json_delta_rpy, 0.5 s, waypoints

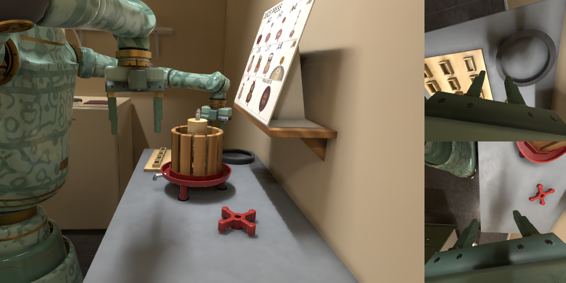R 394 -227 230, 4 -12 -99, 95 30 0, 76. L 621 307 85, -1 0 -100, 90 -43 -1, 43. Base. Camera 485 -851 362, 10 96 -24, 99 -10 4

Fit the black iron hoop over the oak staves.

{"right": {"position": {"x": 0.0, "y": -0.1, "z": -0.1}}, "left": {"position": {"x": 18.3, "y": 22.0, "z": -27.1}, "rotation": {"roll": -0.3, "pitch": -0.5, "yaw": 6.8}}, "base": {"forward": 0.1, "left": 0.1, "turn_left": 0.0}}
